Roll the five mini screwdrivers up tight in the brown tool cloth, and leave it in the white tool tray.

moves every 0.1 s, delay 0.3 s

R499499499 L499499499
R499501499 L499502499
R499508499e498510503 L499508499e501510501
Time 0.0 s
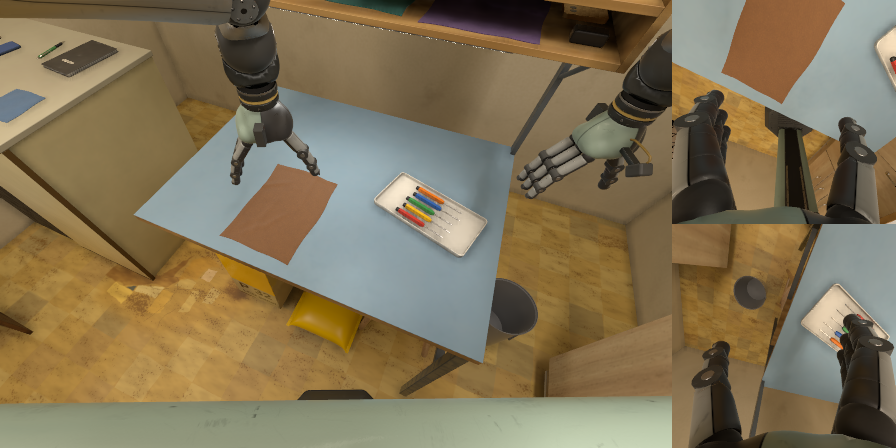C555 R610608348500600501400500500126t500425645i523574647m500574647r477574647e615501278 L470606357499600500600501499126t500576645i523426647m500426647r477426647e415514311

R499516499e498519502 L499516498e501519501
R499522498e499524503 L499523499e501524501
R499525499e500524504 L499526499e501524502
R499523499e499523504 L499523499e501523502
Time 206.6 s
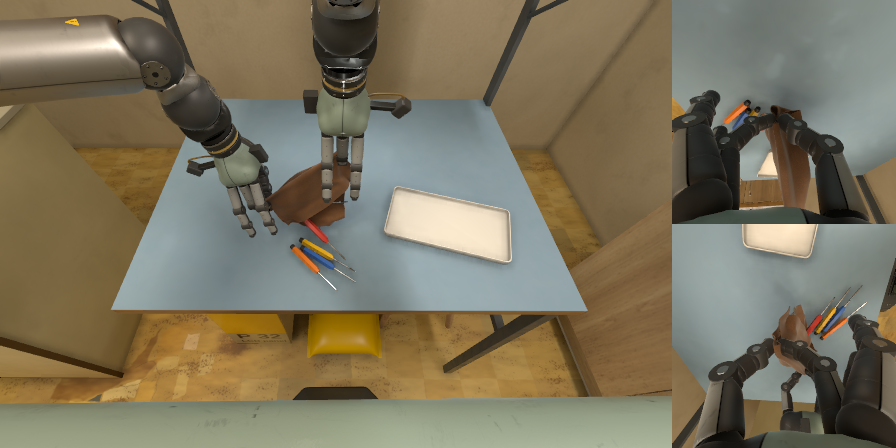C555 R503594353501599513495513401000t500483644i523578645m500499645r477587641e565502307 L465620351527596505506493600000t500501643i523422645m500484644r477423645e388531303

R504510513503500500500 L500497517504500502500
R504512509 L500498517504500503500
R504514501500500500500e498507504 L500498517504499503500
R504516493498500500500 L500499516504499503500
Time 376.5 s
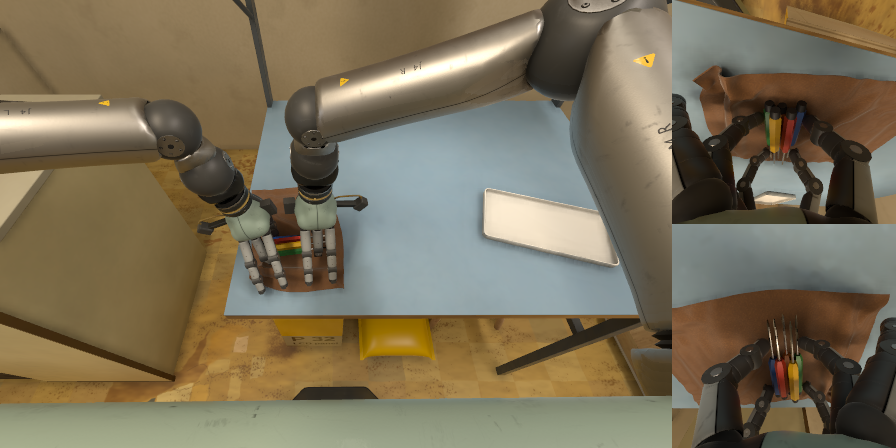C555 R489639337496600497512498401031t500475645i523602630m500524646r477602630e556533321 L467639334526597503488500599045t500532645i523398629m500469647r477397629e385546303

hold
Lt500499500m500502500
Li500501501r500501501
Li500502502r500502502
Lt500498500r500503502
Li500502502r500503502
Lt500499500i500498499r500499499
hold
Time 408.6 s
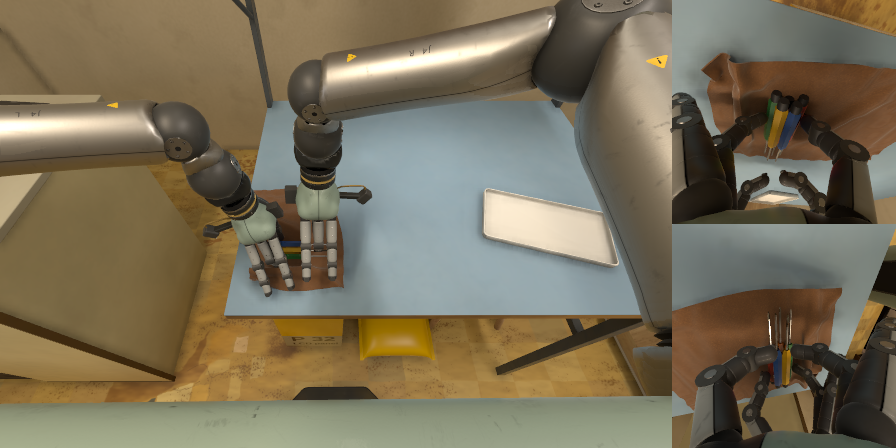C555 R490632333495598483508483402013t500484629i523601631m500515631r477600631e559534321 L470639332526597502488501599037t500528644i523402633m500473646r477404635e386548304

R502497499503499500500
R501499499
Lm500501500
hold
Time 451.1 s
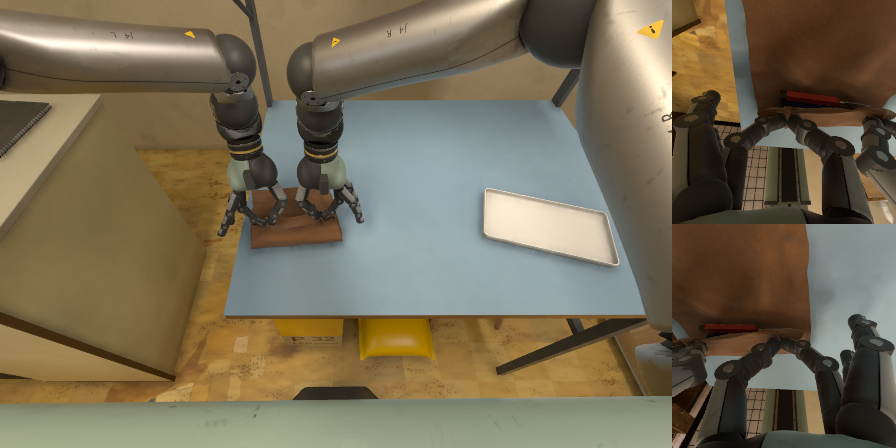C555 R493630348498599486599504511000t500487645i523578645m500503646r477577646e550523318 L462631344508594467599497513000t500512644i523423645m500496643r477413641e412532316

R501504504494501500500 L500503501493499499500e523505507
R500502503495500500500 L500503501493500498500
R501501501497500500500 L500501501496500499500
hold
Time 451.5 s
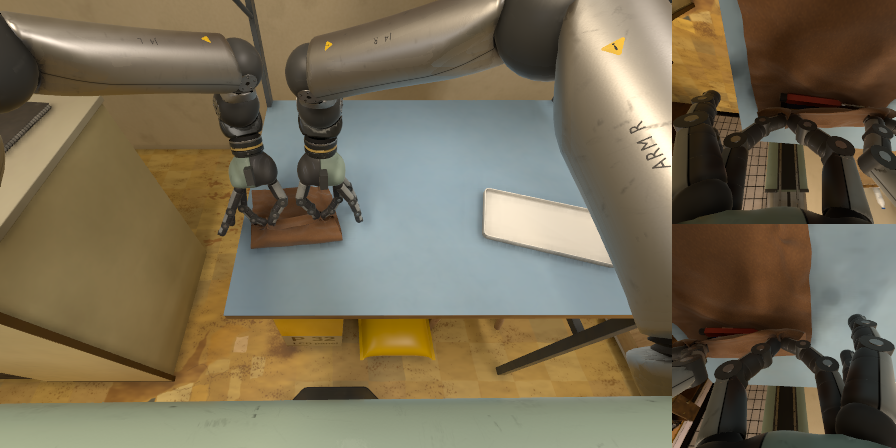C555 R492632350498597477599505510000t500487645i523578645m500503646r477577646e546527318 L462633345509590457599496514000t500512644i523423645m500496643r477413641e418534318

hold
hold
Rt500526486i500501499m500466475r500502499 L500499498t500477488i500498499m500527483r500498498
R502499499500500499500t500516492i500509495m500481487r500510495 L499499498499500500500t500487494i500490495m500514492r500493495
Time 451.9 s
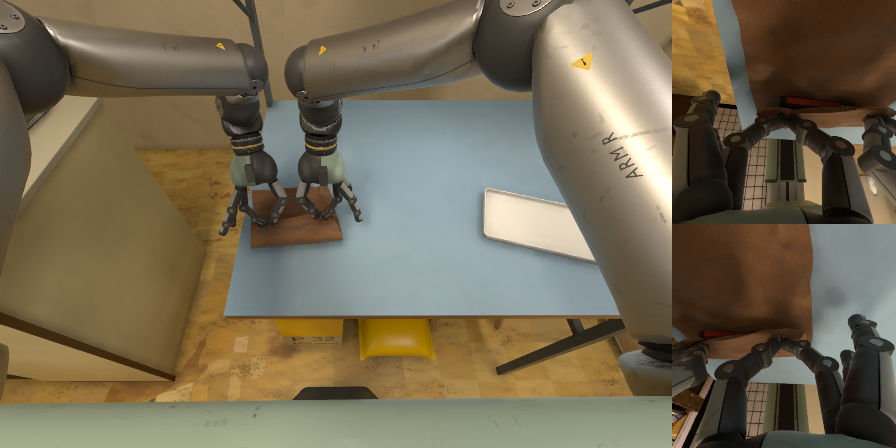C555 R492633351498596472599505510000t500487645i523578645m500503646r477577646e543529319 L462634346511587451599496514000t500512644i523423645m500496643r477413641e423535320

R503499499t500500498i500514492m500504498r500516491 L498499497t500501499i500481488m500495501r500492494
R504499500t500493500i500518489m500515501r500522485 L497500497500500500500t500508501i500483490m500485504r500486489
R505499500t500491500i500516489m500517501r500516488 L496499498t500509501i500487491m500483504r500487490
R504498499t500491501i500513490m500515502r500511491 L497498499i500490492m500487503r500490492
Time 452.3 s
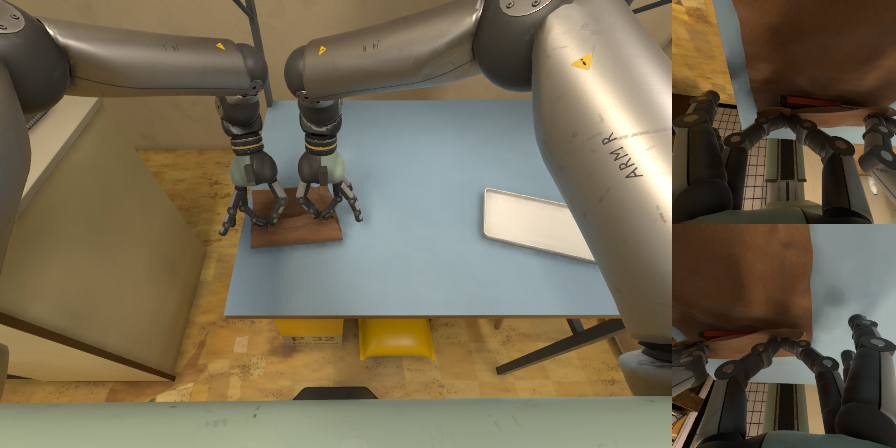C555 R492633351498596472599505510000t500487645i523579644m500503646r477580645e543529319 L462633346511586451599496514000t500513644i523420644m500496643r477413641e423535320

R503497500t500495500m500507500 L498496500t500504501m500495501
R502495503t500499500m500501500 L499494502i500495496r500496496
R501494504 L499493504r500496496
R501493504 L499493505
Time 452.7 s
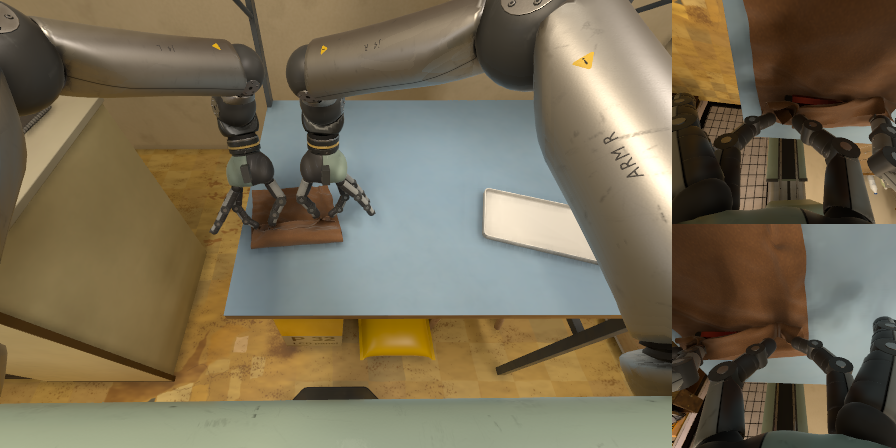C555 R494632351499596472599504510020t500480645i523599632m500518647r477600631e543529319 L460633345511586451599496514020t500520645i523402633m500481647r477402633e422535320

R502492504r500501500 L498493505
R502491505 L498492506
R501490506 L499491506e514494501
R501491505 L499491506e514494501
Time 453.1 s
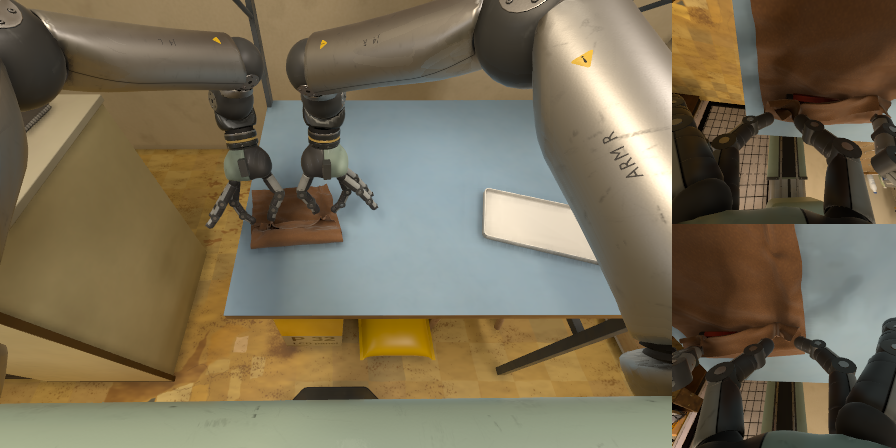C555 R494631353499596472599504510023t500479645i523602629m500520647r477602629e542528318 L460631347511586451599496514023t500521645i523397629m500480647r477401633e424534320

R501494502 L499494503e511497501
hold
hold
hold
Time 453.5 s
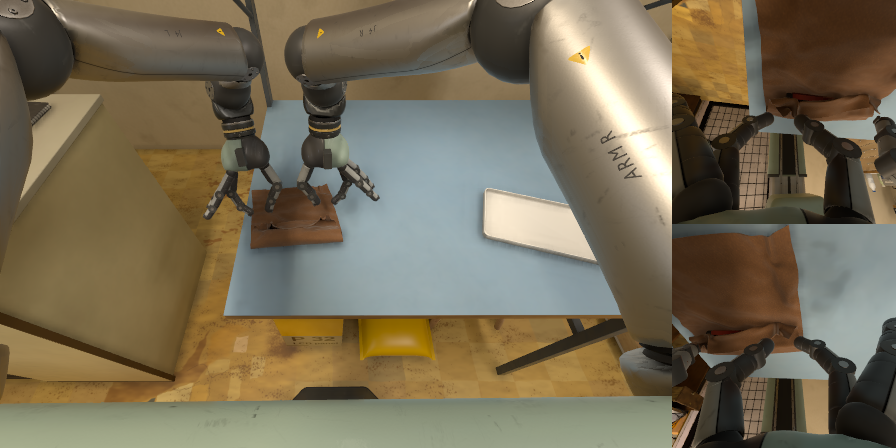C555 R494627356499596472599504510022t500479645i523603629m500519647r477603629e541526317 L459628351511586451599496514023t500521645i523397629m500481647r477401633e428531320

hold
hold
L501499498
R501500498
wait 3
R501501488507500500500 L506499490507501502500
R500502477515500500500 L511499483515501504500
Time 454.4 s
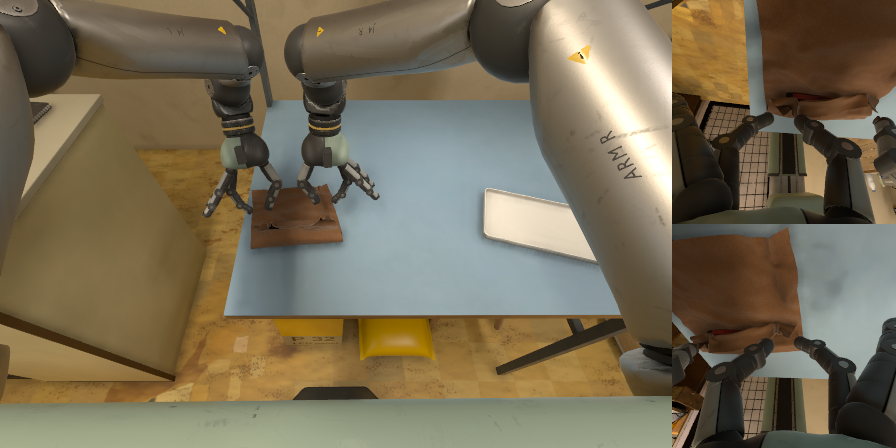C555 R494626356499596472599504510022t500479645i523603629m500519647r477603629e541526317 L458627351511586451599496514023t500521645i523397629m500481647r477401633e428530320

R500500473515499500500 L513497481517501504500
R500501474511499500500 L512498481515501503500
R502505478506500500500 L508502481509500502500
R503507482 L505506481
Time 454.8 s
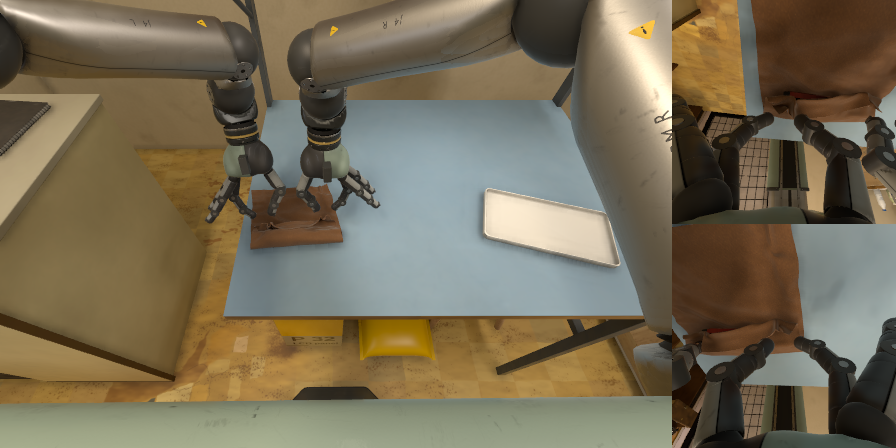C555 R494627350499599485599503511022t500479645i523603629m500519647r477603629e549523317 L461627347507593463599497513023t500521645i523397629m500481647r477401633e419528317

R502509489 L503509486
R501509496 L501509493
R500508501 L500508499
R500506505 L500507503
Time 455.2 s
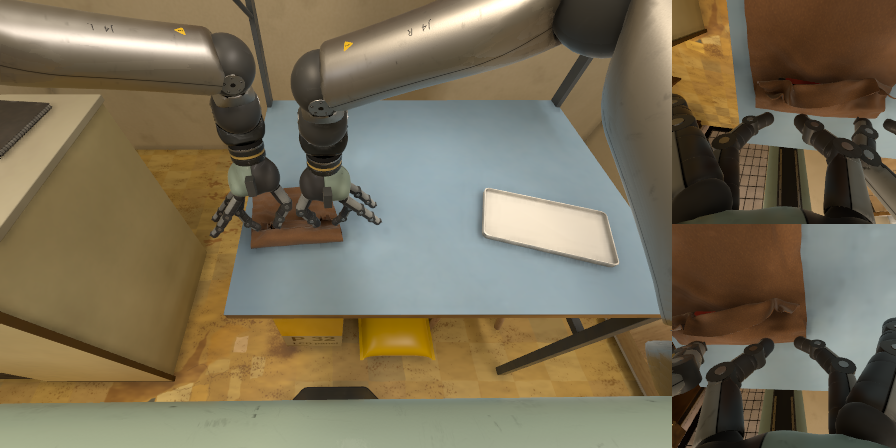C555 R495630342499600493599502512022t500479645i523603629m500519647r477603629e555521318 L464629340505596473599498512023t500521645i523397629m500481647r477401633e409527314

R500503510 L500504508
R499502513 L499501513
R499501515 L498500515
R499501515 L498501514
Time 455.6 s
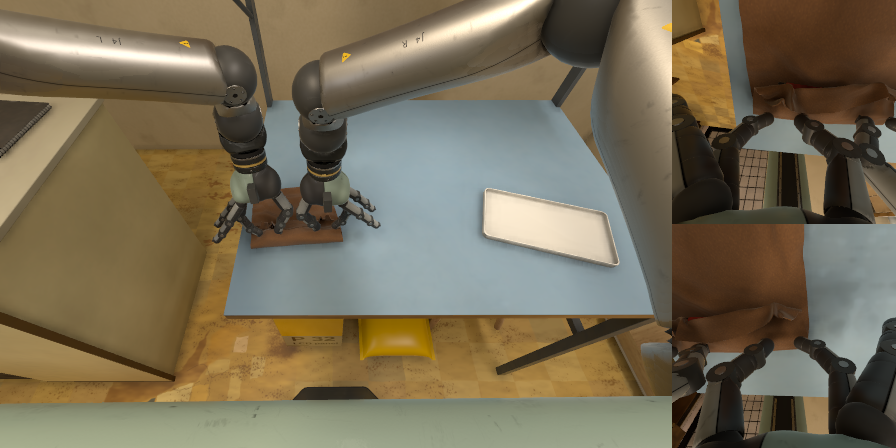C555 R494633343499600493599502511022t500479645i523603629m500519647r477603629e554523319 L464633340505596473599498512023t500521645i523397629m500481647r477401633e410529315

R498501515 L499502514
R498502514 L499503514
R499503513 L499504512
R499504511 L499506510
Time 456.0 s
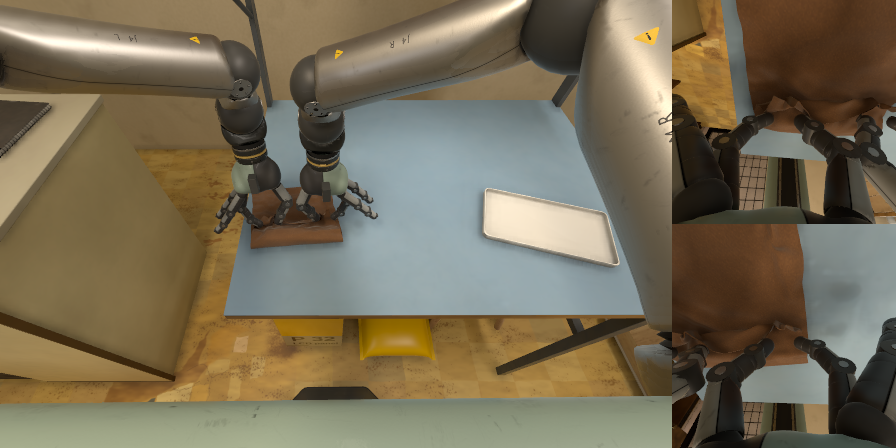C555 R494634350499600493599502512022t500479645i523603629m500519647r477603629e551525319 L463634347505596473599498512023t500521645i523397629m500481647r477401633e413530316

R500505510 L499508508
R500506509 L500507506
R500504504 L500504503
hold
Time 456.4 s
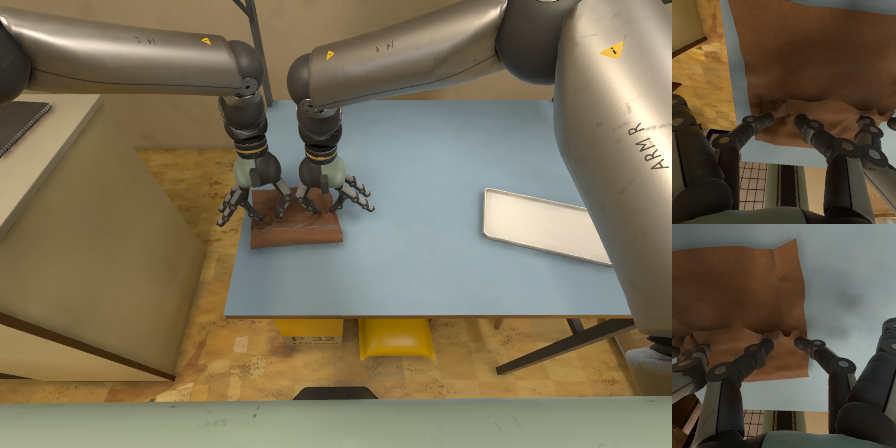C555 R493636356499600493599502512022t500479645i523603629m500519647r477603629e547528319 L462636352505596473599498512023t500521645i523397629m500481647r477401633e417532318

L501499499
hold
hold
hold
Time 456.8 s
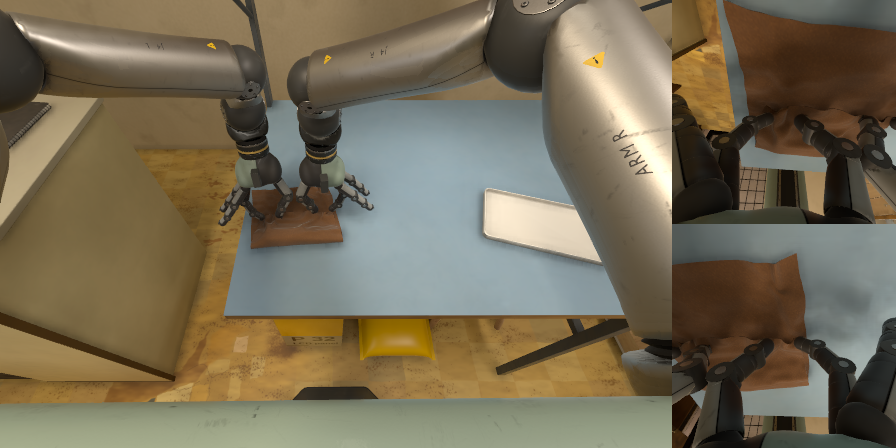C555 R493638358499600493599502512022t500479645i523603629m500519647r477603629e546530319 L462638354505596473599498512023t500521645i523397629m500481647r477401633e419534318

R500499500
L500499499
hold
hold
hold
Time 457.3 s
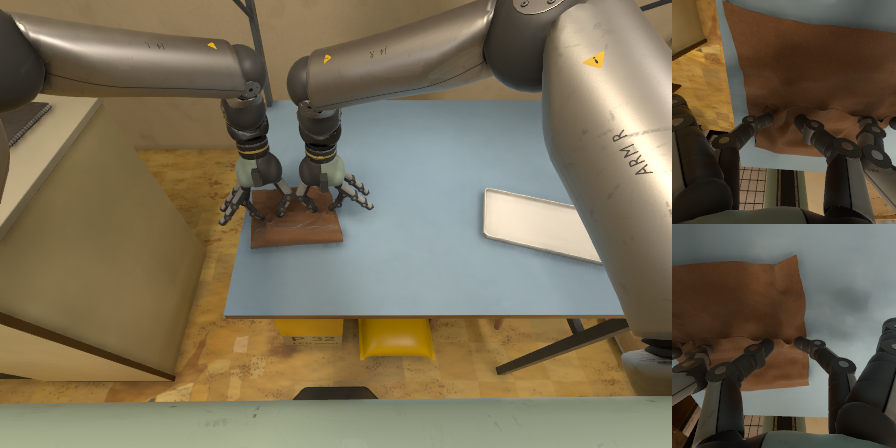C555 R492637358499600493599502512022t500479645i523603629m500519647r477603629e546530319 L462638354505596473599498512023t500521645i523397629m500481647r477401633e419534319

R501495501 L501495503
R501490504 L500491507
R500491508500500501500 L500493511
R500497511 L499497513
R499501512 L499500512
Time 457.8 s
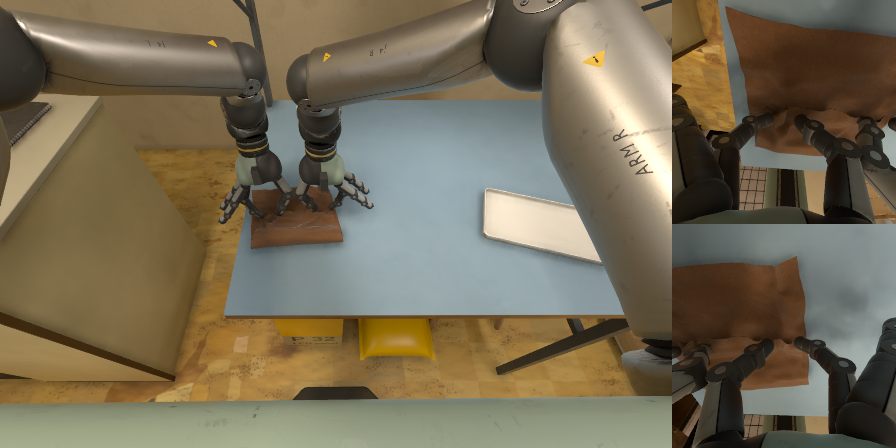C555 R493636359499600493599502512022t500479645i523603629m500519647r477603629e545529319 L462637355505596473599498512023t500521645i523397629m500481647r477401633e419533319

R499503511 L499503510
R499506506 L499506506
R500507502e495514502 L500507503
R500504500e497512502 L501504500
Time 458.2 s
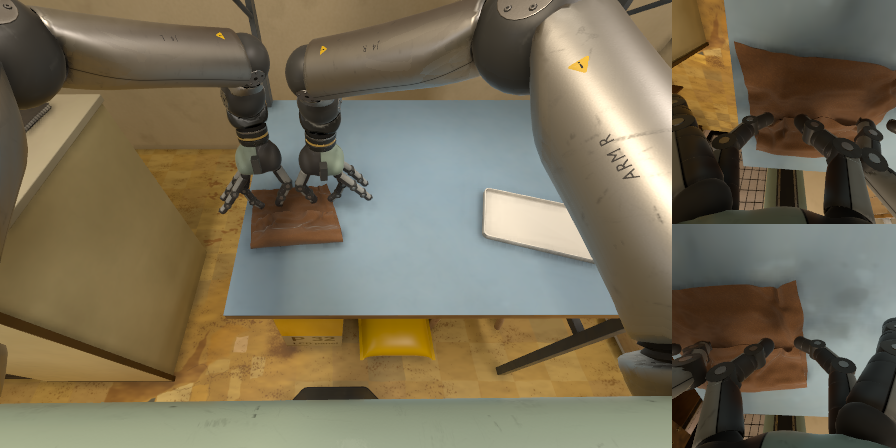C555 R492635364498600492599503512022t500479645i523603629m500519647r477603629e543530319 L462636361505596473599498512023t500521645i523397629m500481647r477401633e424533320

R502501499 L501501499
hold
hold
hold
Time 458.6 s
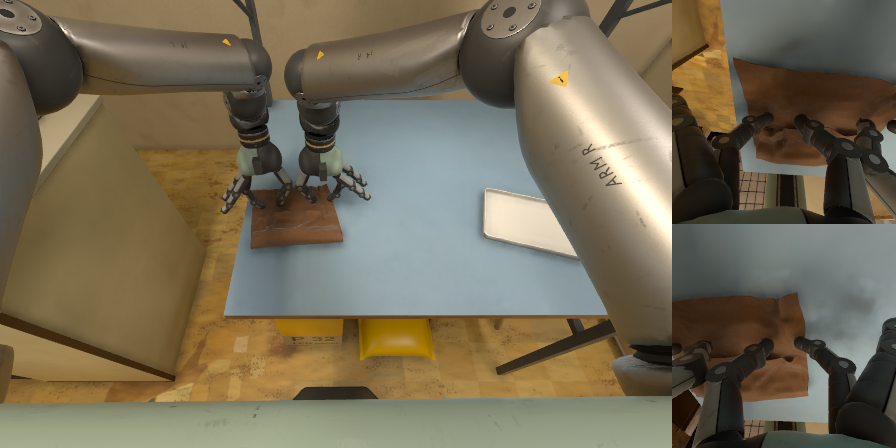C555 R492638366498600492599502512022t500479645i523603629m500519647r477603629e541534319 L461639362505596473599498512023t500521645i523397629m500481647r477401633e426536320

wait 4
R500500499 L500500498
hold
hold
hold
R502500496 L501499496
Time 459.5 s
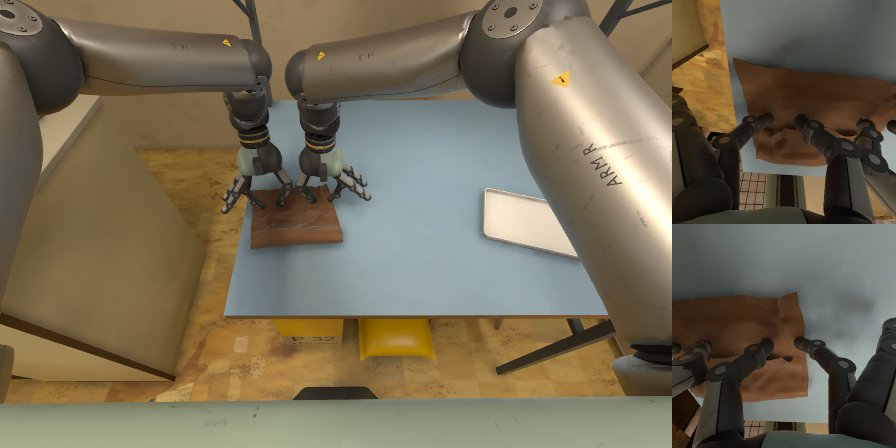C555 R492638366498600493599502512022t500479645i523603629m500519647r477603629e541534320 L461639362505596473599498512023t500521645i523397629m500481647r477401633e426536320

R502500493500500499500 L501500494
R502500492 L502500492
R502500491 L502499491
R502500490 L502499490
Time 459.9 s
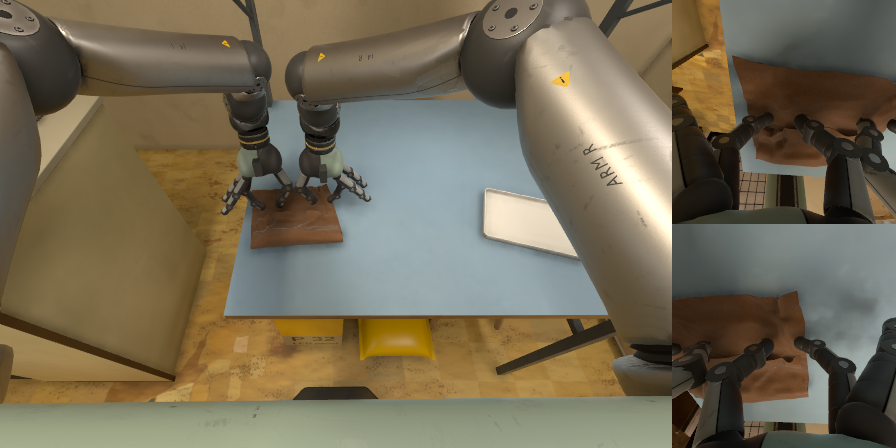C555 R492638365499600493599502511022t500479645i523603629m500519647r477603629e542534319 L461639362505596473599498512023t500521645i523397629m500481647r477401633e425536320

R502499490 L501499490
R502499489 L501499490
R502499489 L502499490
R502499490 L502499490
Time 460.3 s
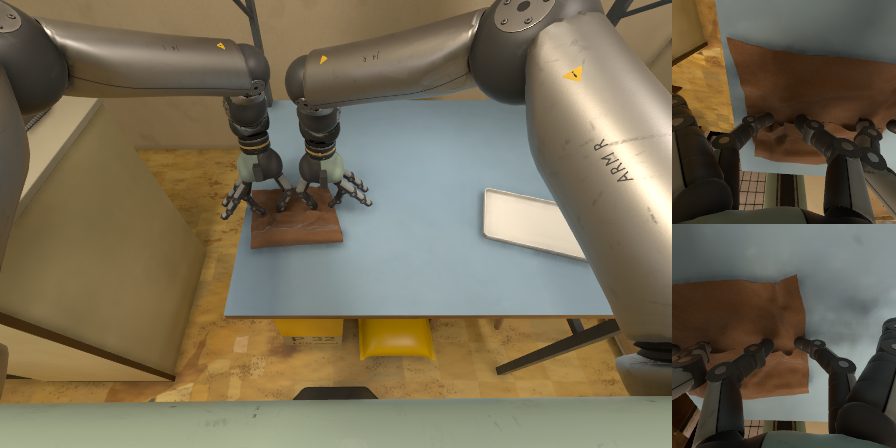C555 R492639361499600493599502511022t500479645i523603629m500519647r477603629e544533320 L462639358505596473599498512023t500521645i523397629m500481647r477401633e423535320

R502499490 L502499490
R502499489 L502499490
R502499490 L502499491
R502499494 L501499494
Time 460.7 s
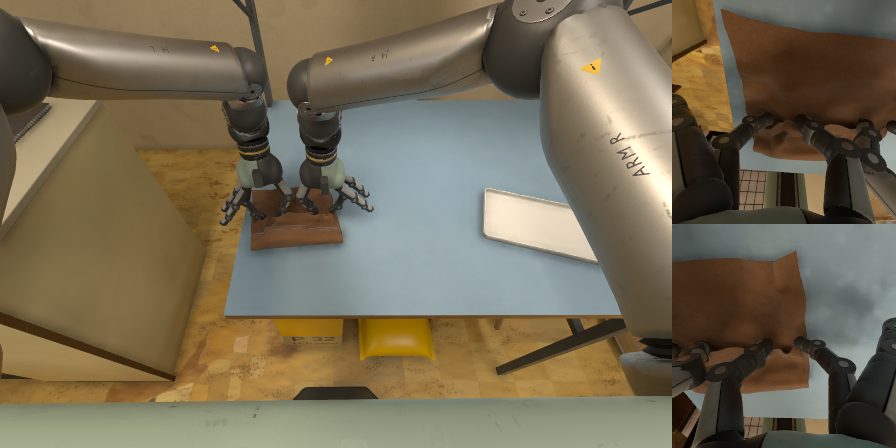C555 R493639357499600493599502511022t500479645i523603629m500519647r477603629e546532320 L462639354505596473599498512023t500521645i523397629m500481647r477401633e420535319

hold
hold
hold
R501500496 L501499496
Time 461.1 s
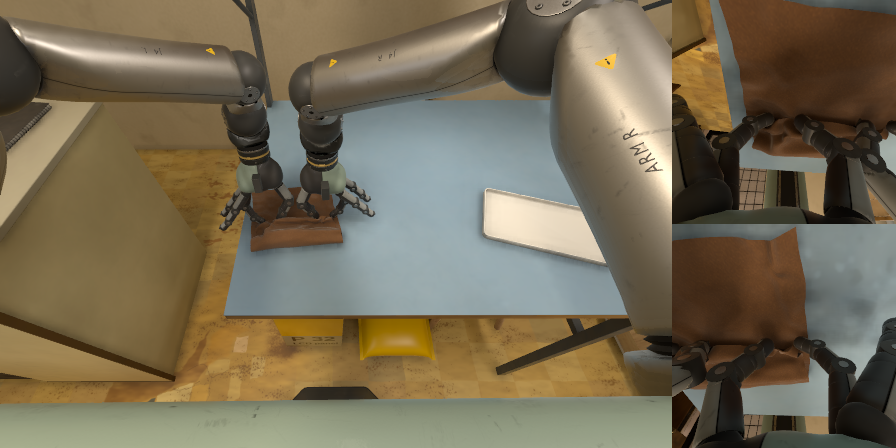C555 R493639354499600493599502512022t500479645i523603629m500519647r477603629e549531320 L463639352505596473599498512023t500521645i523397629m500481647r477401633e417534318

R501500493 L501499494
R501499492 L501499493
R502499492 L501499493499500500500
R502499493 L501499493
R501499493 L501499493
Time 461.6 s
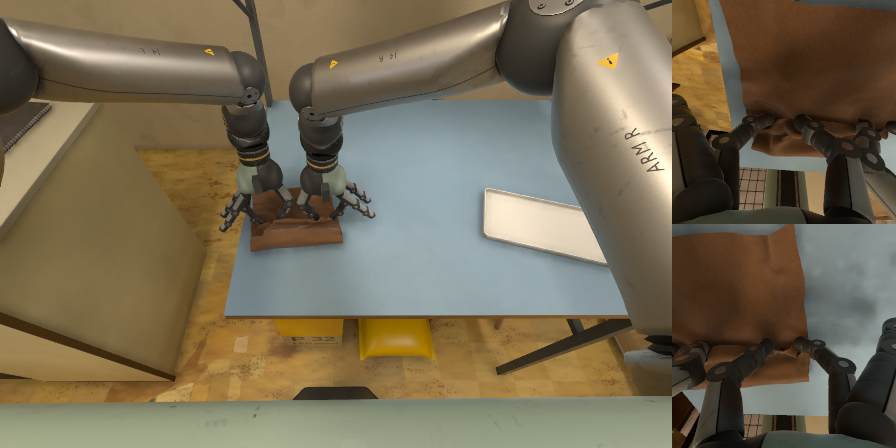C555 R493639353499600492599502512022t500479645i523603629m500519647r477603629e549531320 L463639351505596473599498512023t500521645i523397629m500481647r477401633e417534318

R501499492 L501499493
R501500492 L501499493
R502500492 L502499493
R502500493 L502499493
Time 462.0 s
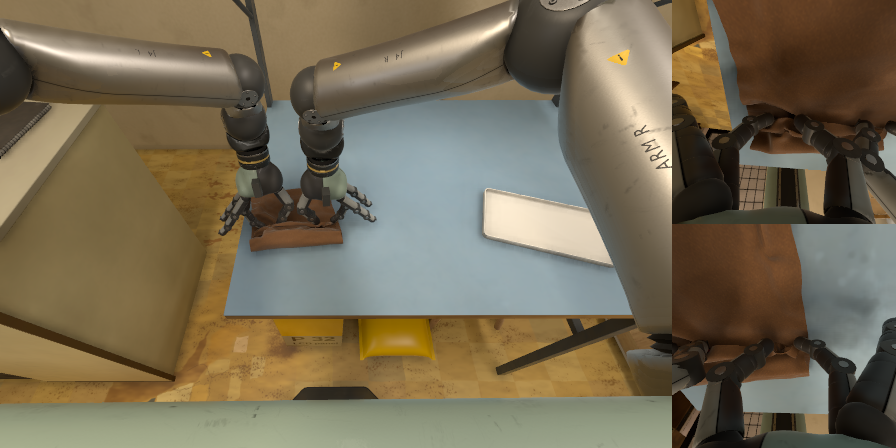C555 R494639351499600493599502512022t500479645i523603629m500519647r477603629e551530320 L463639348505596472599498512023t500521645i523397629m500481647r477401633e415534318

hold
R501499498
hold
hold
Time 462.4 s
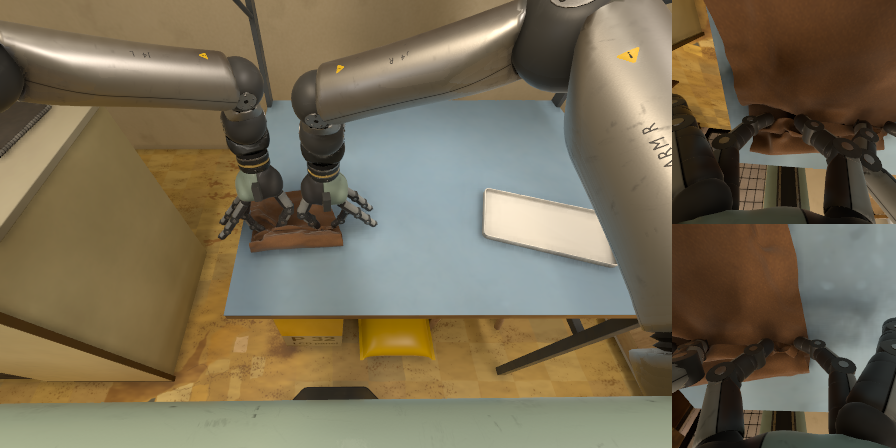C555 R494639348499600493599502512022t500479645i523603629m500519647r477603629e552530320 L463639346505596472599498512023t500521645i523397629m500481647r477401633e414534317

hold
R500496501501500500500t500499500m500501500 L500497501
R500493503t500497500m500503500 L500494503501500500500t500503500m500497500
R500490505 L498490506
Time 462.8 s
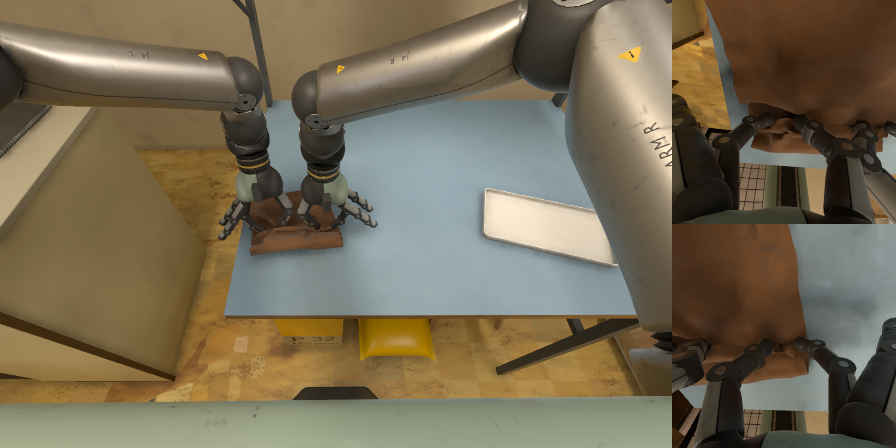C555 R494639347499600492599502512022t500479645i523603629m500519647r477603629e552530320 L463639345505596472599498512023t500521645i523397629m500481647r477401633e414534317

R501489507m500502500 L497489508m500498500
R502486512 L495487511
R503486515501500501500 L494486513501500500500
R502489519503500501500 L493489517504500500500
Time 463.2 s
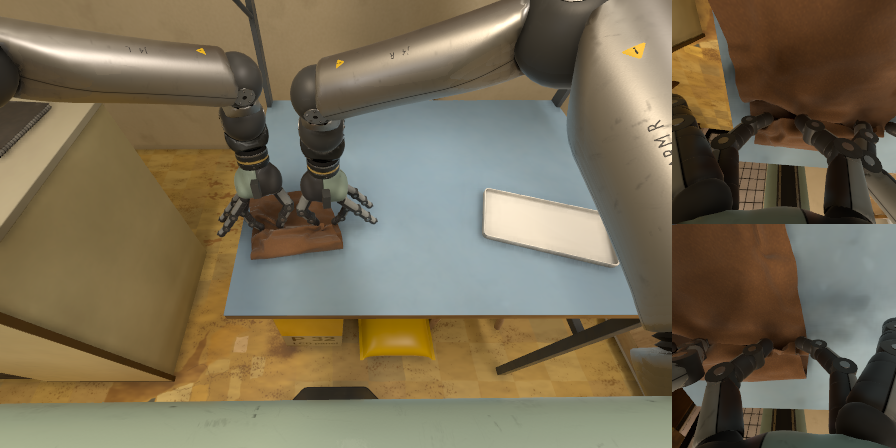C555 R494637349499600493599501511026t500477645i523603629m500521647r477603629e552529320 L463637347505596473599498512026t500522645i523397629m500479647r477401633e414533317

R500492524506500501500 L492493521507499501500
R498495527508500502500 L490495524509499501500
R497497528510499502500 L490497525510500501500
R497498529510500502500 L490498525511500501500
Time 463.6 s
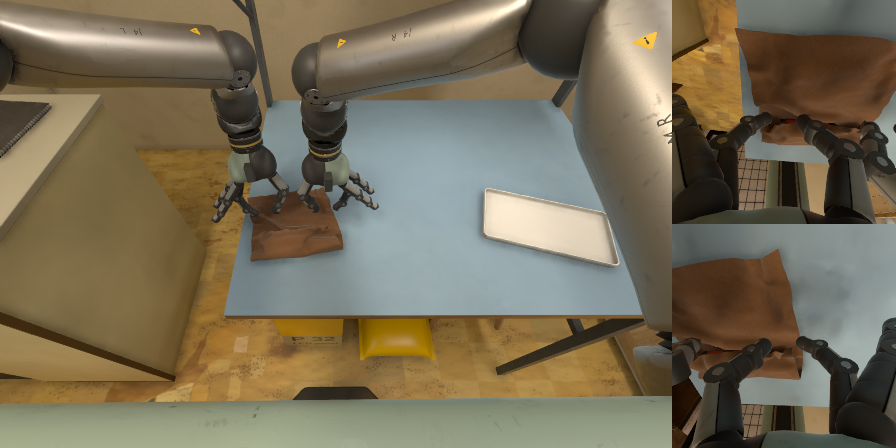C555 R495632356499600495599502512028t500476645i523603629m500522647r477603629e552526319 L460632354505597475599498512028t500524645i523397629m500478647r477401633e415530317

R497497528510500502500 L491497524511500500500
R499498516507500502500 L495497515507500500500
R500499505503500501500
R501499499 L501499499
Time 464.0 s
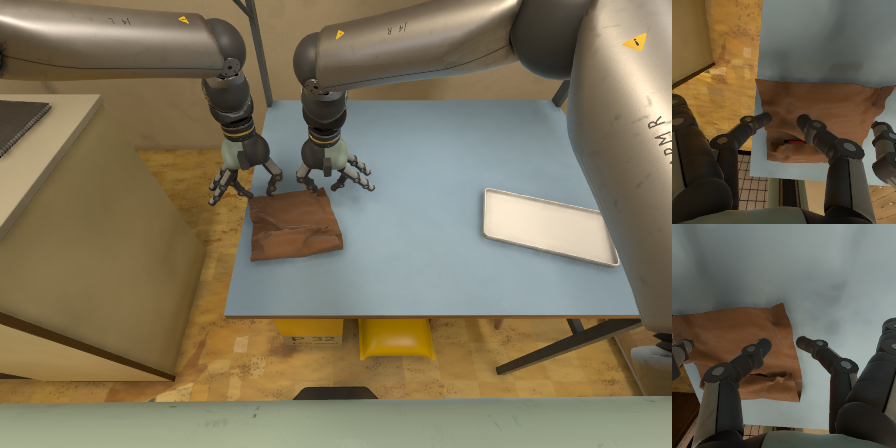C555 R493630367497600506599503513028t500476645i523603629m500522647r477603629e550527319 L456631364504599487599497512028t500524645i523397629m500478647r477401633e413529316

hold
hold
hold
R496503497 L501504497499500501500
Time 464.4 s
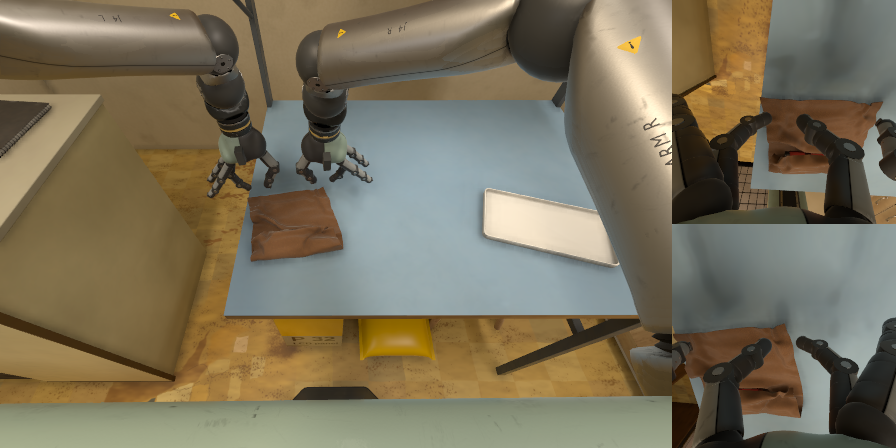C555 R493630374495599514599504513028t500476645i523603629m500522647r477603629e550527319 L454631369504600495599496512028t500524645i523397629m500478647r477401633e412529315

R491506496500500499500 L502508496498500501500
R489508495 L502510496497500501500
R489508495500501499500 L501510497497500501500
R489508495500501499500 L501509497498500501500
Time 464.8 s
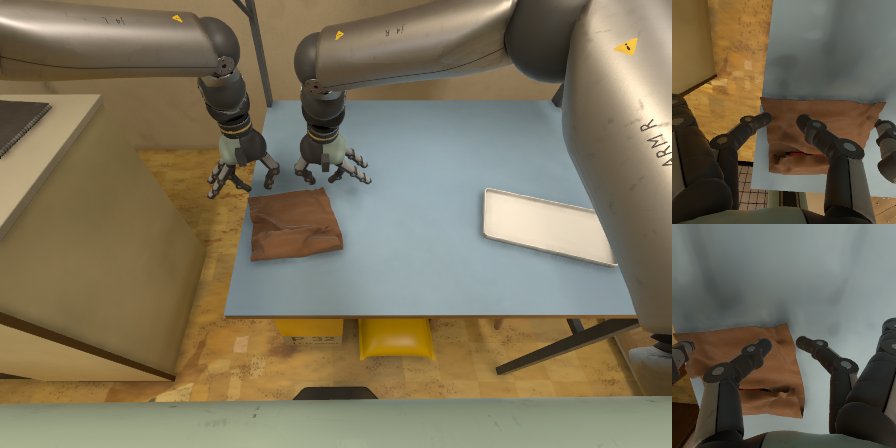C555 R491631373495599514599503512028t500476645i523603629m500522647r477603629e549527319 L454632369504600494599497512028t500524645i523397629m500478647r477401633e413529316

R490508495500500499500 L501507498499500501500
R494507497 L501505498
R498506498 L501505499
R501506499 L501505499
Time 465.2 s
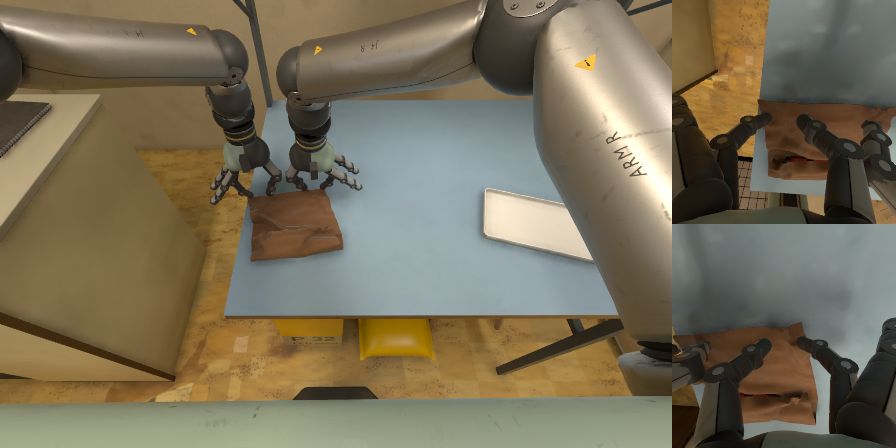C555 R486635371497599514599502512028t500476645i523603629m500522647r477603629e543530319 L455636368502599490599499512028t500524645i523397629m500478647r477401633e416532317

R501506499 L501504499
hold
hold
hold
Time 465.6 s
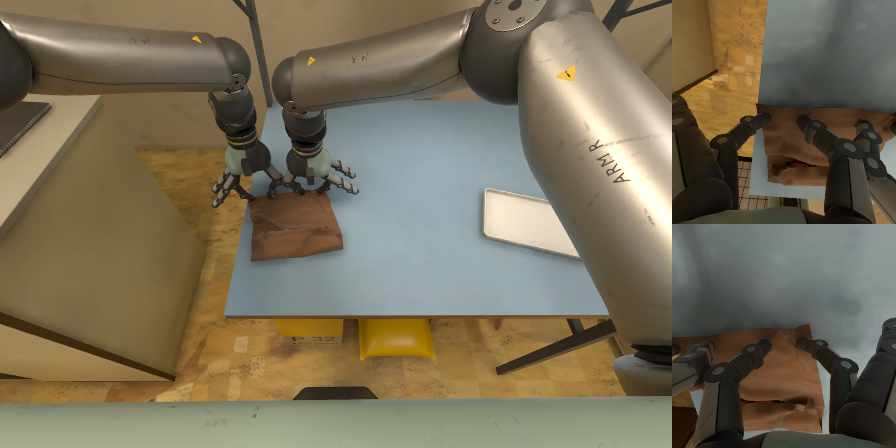C555 R485638371497599514599501512028t500476645i523603629m500522647r477603629e541533319 L455639368502599490599499512028t500524645i523397629m500478647r477401633e416534318

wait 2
R501500499 L501500499
hold
R501500499 L501500498
R501500499 L501501498
R501501499
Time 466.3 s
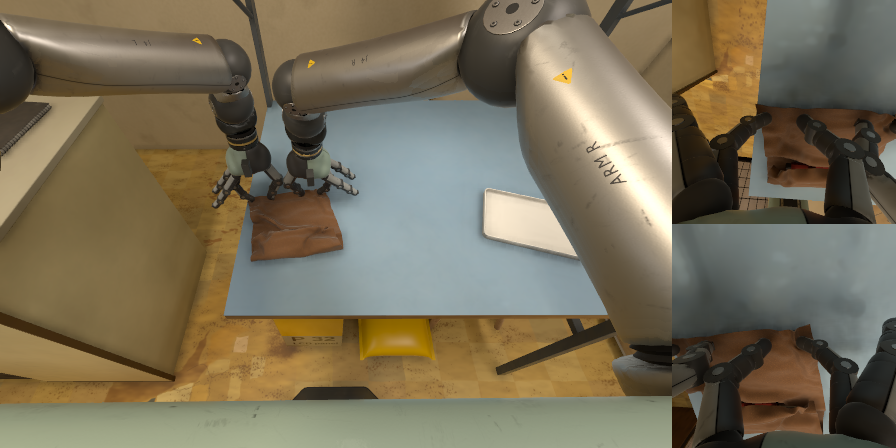C555 R485639371497599514599501512028t500476645i523603629m500522647r477603629e541533319 L455640368502599490599499512028t500524645i523397629m500478647r477401633e416534318

R501501499 L501500499
hold
Lm500499500
hold
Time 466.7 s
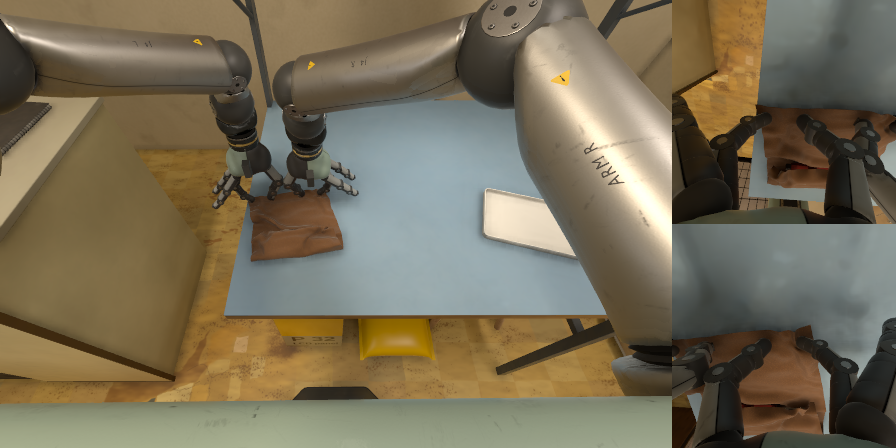C555 R485639371497599514599501512028t500476645i523603629m500522647r477603629e541534320 L455640368502600490599499512028t500524645i523397629m500478646r477401633e416534318

hold
R502500500 L501500500
R503500502 L502500502
R504500504 L503500505
R504500504 L503500506m500500501
R504500504 L503501505
R504500504m500502501 L503501505
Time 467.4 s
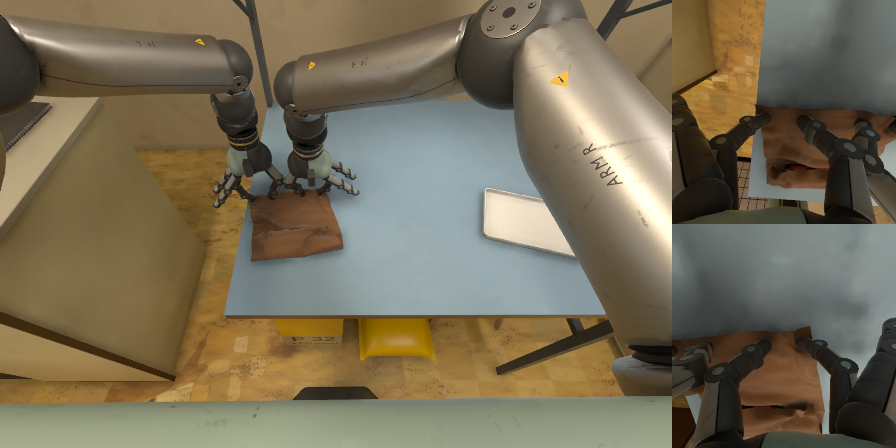C555 R485639372497599514599501512027t500476645i523603629m500521646r477603629e541534320 L455640369502599490599499512028t500524645i523397629m500478646r477401633e417534318

R504500504 L503501506
R504499504m500503501 L503501506
R503499503 L503501504
hold
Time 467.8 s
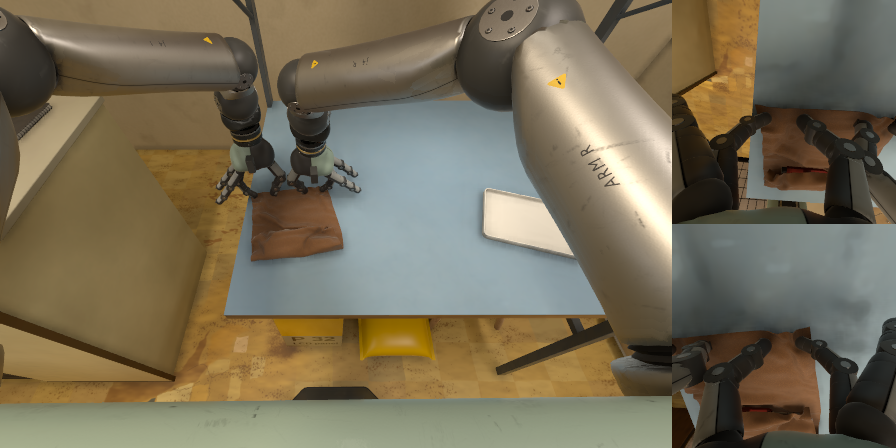C555 R487639374497599514599501512027t500476645i523603629m500521646r477603629e541535320 L456640372502599490599499512028t500524645i523397629m500478647r477401633e420535320

hold
hold
R501496499 L501497499
R501492499m500502501 L501493499
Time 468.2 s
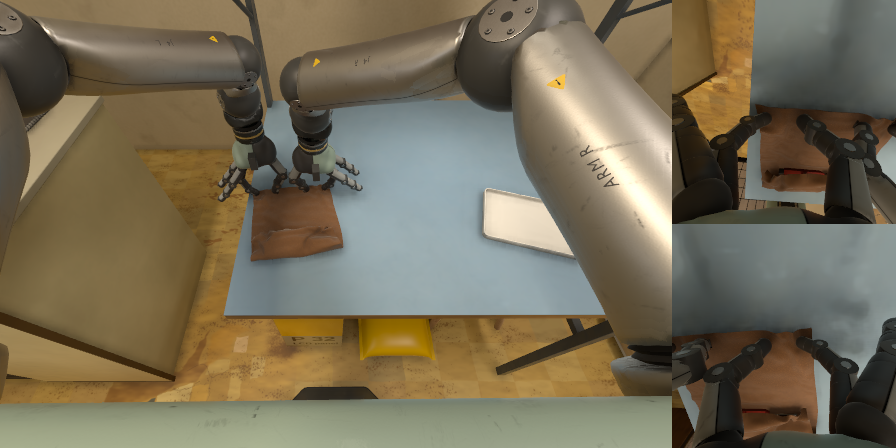C555 R488639375497599514599501512028t500476645i523603629m500522647r477603629e541535320 L457640373502599490599499512028t500524645i523397629m500478647r477401633e422536320

R501489497m500501500 L501489496
R501488493499500500500m500499500 L501486493499500500500
R503486488497500499500 L501483487498501500500
R504483483495500499500 L502481482497501499500
